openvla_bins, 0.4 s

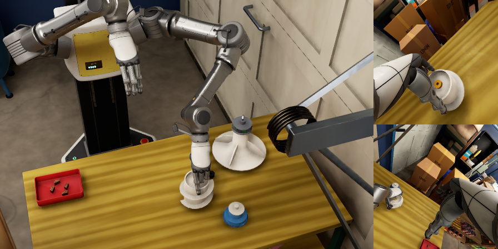R -170 -144 1584, -1 71 71, 33 67 -67, 104, tips 9 -10 133, 25 112 135, 7 113 135, -11 113 131. L 35 194 1833, -1 71 71, -10 -70 70, 72, tips 9 10 133, 16 -110 135, 6 -47 80, -11 -44 71. Base. Camera 1544, 1 -71 -70

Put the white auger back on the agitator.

128 128 128 128 128 128 255 128 128 128 128 128 128 128 128 128 128 128 128 128 132 132 128 128 128 179 128 128 128 128 128 128 128 128 128 128 128 128 128 128 128
